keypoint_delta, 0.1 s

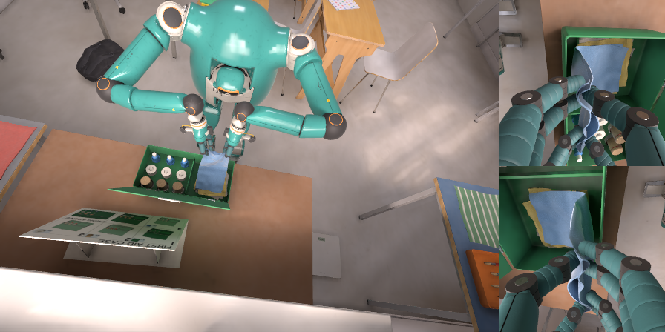R -18 861 476, 24 95 -22, 12 19 97, 0, tips 0 -10 147, 12 5 148, -12 6 148. L 66 857 471, -15 97 -18, -11 -20 -97, 0, tips 0 9 146, 12 -5 147, -12 -5 148. Base. Camera 1028, 17 89 43, 98 -18 0

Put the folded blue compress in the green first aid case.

R498505486500502505501502515t500510496i500493497m500492497 L498506486500502506501501515t500490497i500508497m500509496 B500500500
